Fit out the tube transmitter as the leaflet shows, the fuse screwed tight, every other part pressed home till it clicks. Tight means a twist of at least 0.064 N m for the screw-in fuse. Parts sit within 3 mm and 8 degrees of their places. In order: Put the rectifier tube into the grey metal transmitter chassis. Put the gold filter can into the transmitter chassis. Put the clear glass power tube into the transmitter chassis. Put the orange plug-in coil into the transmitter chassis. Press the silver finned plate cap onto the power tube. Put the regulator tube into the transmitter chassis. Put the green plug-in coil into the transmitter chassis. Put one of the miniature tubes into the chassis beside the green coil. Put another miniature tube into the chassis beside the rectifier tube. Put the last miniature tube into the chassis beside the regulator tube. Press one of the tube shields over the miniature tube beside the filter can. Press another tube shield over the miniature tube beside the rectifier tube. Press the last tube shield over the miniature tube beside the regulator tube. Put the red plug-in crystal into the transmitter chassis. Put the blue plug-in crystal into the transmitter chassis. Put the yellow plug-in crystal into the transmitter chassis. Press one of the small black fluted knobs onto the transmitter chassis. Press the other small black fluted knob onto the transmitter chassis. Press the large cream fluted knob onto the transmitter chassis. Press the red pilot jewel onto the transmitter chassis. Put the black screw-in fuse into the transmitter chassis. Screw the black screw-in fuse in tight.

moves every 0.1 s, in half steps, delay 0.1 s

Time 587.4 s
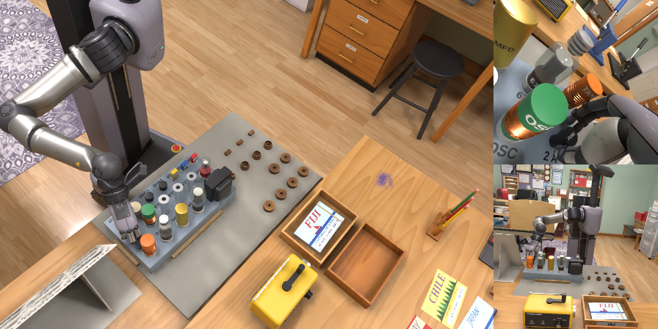C555 R442748362500600500543500410027t512519605i520559605m505559605r492534555e365708419

R498500500500380500500
R500496498498376498500t500505500i500496500m500497500e508494490
R502494498496400496500t500506500i500495500m500496500
R504494500498430496500t500506500m500496501
R504498502498462498500t500506500i500495500m500496501
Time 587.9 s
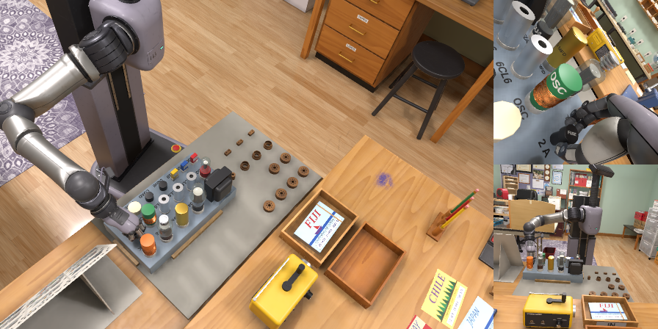C555 R441748362500600500593500464020t512523605i520556605m505556605r492534555e365706419

R502498502500484500500t500501499i499495500m500495500
R502500502500498500500i499499500
R502500500500512502500t501509497i499498499m500497498
R500500502500548502500t501515496i499496498m500496497r500500498
R500500502500586502500t502519495i499494498m500494497e483506521
